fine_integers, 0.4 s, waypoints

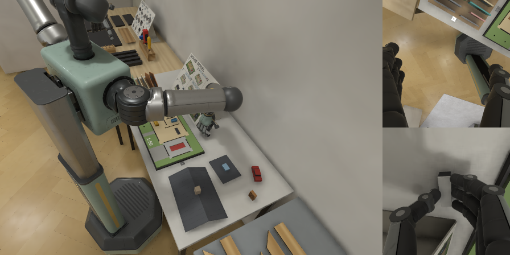R 538 -236 12, 6 -2 -100, -98 18 -6, 14, tips 0 -17 145, 23 14 147, 0 15 147, -23 15 147. L 363 427 426, 0 0 -100, 0 -100 0, 126, tips 0 76 145, 23 -74 147, 0 -74 147, -23 -74 147. Base. Camera -227 -714 995, 53 42 -73, 67 -74 7
53772,-23590,1215,-19902,23875,-744,1393,0,-1709,14538,2303,1448,14679,0,1454,14738,-2303,1463,14696,36295,42666,42563,31402,4,-36,12610,0,7571,14488,2303,-7407,14654,0,-7407,14654,-2303,-7407,14654,0,0,0

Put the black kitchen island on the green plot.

53759,-23552,565,-19917,23870,-730,0,0,-466,13987,2303,940,14431,0,713,14440,-2303,818,14429,36274,42667,42558,31407,4,-21,12610,0,7571,14488,2303,-7407,14654,0,-7407,14654,-2303,-7407,14654,3,-4,0
